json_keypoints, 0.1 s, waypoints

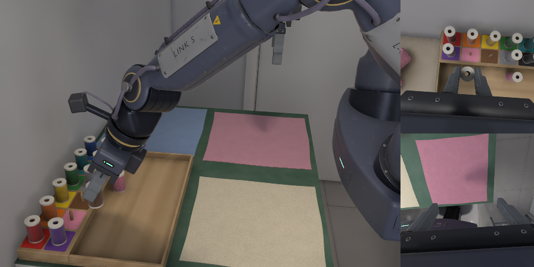R 315 -202 221, 0 0 -100, 0 -100 0, 110. L 623 235 109, 50 0 -87, 0 -100 0, 25. Base. Camera 365 810 570, 11 -86 -50, -99 -13 1
{"right": {"points": [315.2, -201.7, 340.9, 314.9, -136.9, 220.8, 314.9, -266.9, 221.0]}, "left": {"points": [563.8, 235.1, 213.0, 623.2, 212.4, 108.8, 623.4, 257.5, 108.8]}, "base": [0.0, 0.0, 0.000]}

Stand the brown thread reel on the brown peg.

{"right": {"points": [315.3, -202.2, 340.6, 315.1, -137.3, 220.6, 315.1, -267.3, 220.7]}, "left": {"points": [587.1, 212.9, 209.9, 646.4, 191.7, 105.6, 646.6, 234.2, 105.8]}, "base": [0.1, 0.1, 0.000]}
